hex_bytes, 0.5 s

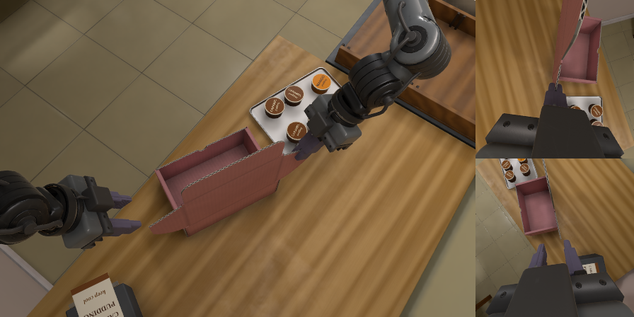R -171 659 191, 44 87 21, 43 0 -90, 36. L 142 731 340, -45 87 -21, -43 0 90, 2. Base. Camera 1721, 2 91 41, 100 -2 0

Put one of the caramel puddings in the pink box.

8008008008008008009CF7FD7FF7F78008008009EE800800800
